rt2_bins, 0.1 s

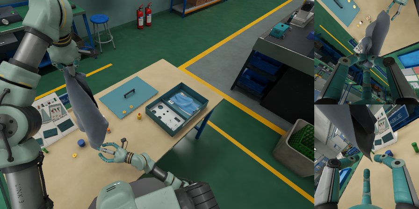R 459 93 196, 57 82 -3, 23 -20 -95, 40, tips 0 -28 147, 24 14 146, -24 14 147. L 560 96 669, 28 13 -95, -92 -23 -31, 2, tips 0 8 146, 8 -5 145, -7 -4 146. Base. Camera 14 -30 1062, 59 -25 -77, -33 -94 5

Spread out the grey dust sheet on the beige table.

0 130 132 128 128 128 128 183 128 128 128 128 128 128 128 128 128 128 128 128 128 128 128 192 128 128 128 128 128 128 128 128 128 128 128 128
